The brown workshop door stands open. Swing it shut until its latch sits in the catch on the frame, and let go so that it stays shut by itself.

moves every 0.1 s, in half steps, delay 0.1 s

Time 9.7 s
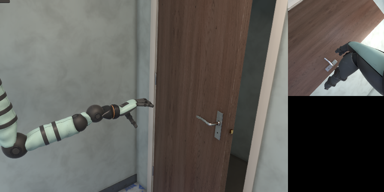C521 R496636540570567526553428544096t515488623i526605624m505606625r484606622l460603603e375640477

R403526486506496503500
R403524488506496503500
R403524488505496505500
R403526486505496505500
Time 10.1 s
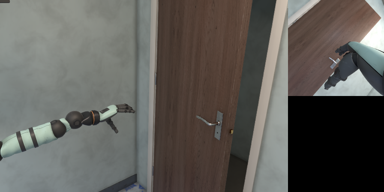C521 R474642537567568530554427542096t515488623i526605624m505606625r484606622l460603603e356641467

R403526484505496505500
R401524484505496505500
R401524484505494505500
R404524482505494505500
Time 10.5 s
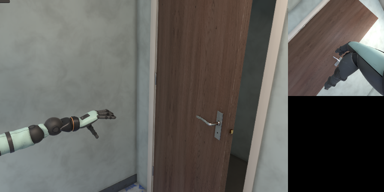C521 R451647534563569535555428542096t515488623i526605624m505606625r484606622l460603603e339636453

R404524482505492505500
R408524481507492505500
R424520482506492503500
R446514486504492503500
